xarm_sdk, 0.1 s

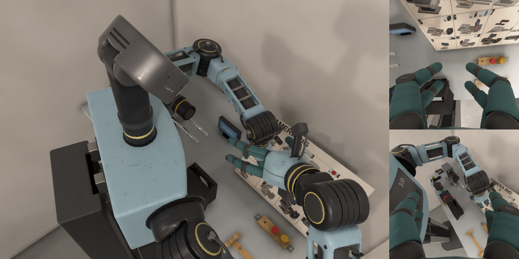R 282 -107 586, 4 84 -54, 96 -18 -22, 112, tips 19 -66 131, 19 66 131, -19 66 131, -19 -66 131. L 406 41 268, 16 11 -98, 23 -97 -7, 38, tips 19 27 131, 19 -27 131, -19 -27 131, -19 27 131. Base. Camera 19 -397 1113, 23 58 -78, 93 -36 0
right.set_servo_cartesian([281.5, -107.4, 586.5, -158.2, -54.7, 61.4])
right.set_gripper_position(850)
right.move_thumb(18.6, -65.9, 131.2)
right.move_index(18.6, 65.7, 131.2)
right.move_middle(-18.6, 65.7, 131.2)
right.move_ring(-18.6, -65.7, 131.2)
left.set_servo_cartesian([406.1, 41.0, 268.4, -175.7, -10.4, 12.8])
left.set_gripper_position(288)
left.move_thumb(18.6, 26.8, 130.9)
left.move_index(18.6, -27.3, 130.8)
left.move_middle(-18.6, -27.2, 131.0)
left.move_ring(-18.6, 27.1, 130.8)
base.move(0.0, 0.0, 0.0)

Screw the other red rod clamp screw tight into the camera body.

right.set_servo_cartesian([281.6, -107.5, 586.5, -158.0, -54.6, 61.3])
left.set_servo_cartesian([411.6, -13.5, 215.2, -177.7, -10.0, -5.8])
left.set_gripper_position(287)
left.move_thumb(18.6, 26.9, 130.9)
left.move_index(18.6, -27.4, 130.8)
left.move_middle(-18.6, -27.4, 131.0)
left.move_ring(-18.6, 26.6, 130.8)
